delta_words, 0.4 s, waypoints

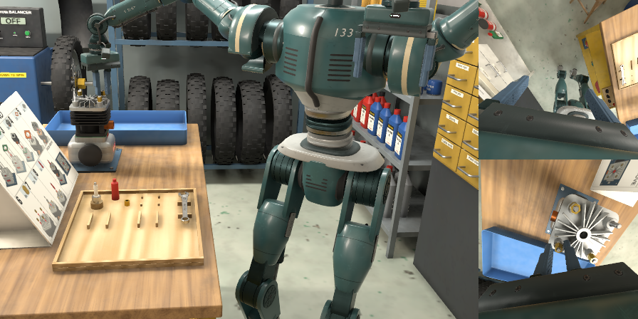R -424 389 1576, 1 100 0, -77 1 -64, 22. L 284 177 915, 0 100 0, -86 0 51, 110. Base. Camera 617, 1 36 93, 100 -3 0

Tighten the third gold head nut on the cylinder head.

R ccw 54 L right 0 B500500500
